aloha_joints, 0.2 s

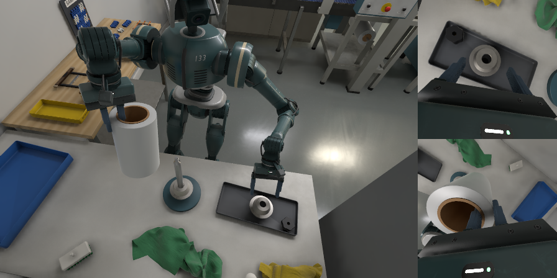R joints 115 3 -72 47 -93 113 -2, 552 -43 492, 21 -2 -98, 72 -67 17, 24. L joints -10 50 11 118 -141 75 26, 438 431 106, 55 10 -83, 19 -98 1, 92. Torso joints 429. Base. Camera 855 284 938, -59 -14 -80, -27 96 3
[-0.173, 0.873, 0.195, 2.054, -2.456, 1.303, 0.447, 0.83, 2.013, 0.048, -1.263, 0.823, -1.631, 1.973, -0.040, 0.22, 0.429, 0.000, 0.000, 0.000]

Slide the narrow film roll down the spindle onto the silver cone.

[-0.176, 0.873, 0.198, 2.056, -2.456, 1.302, 0.447, 0.83, 2.095, -0.014, -1.327, 0.743, -1.473, 1.978, 0.116, 0.00, 0.429, 0.000, 0.000, 0.000]
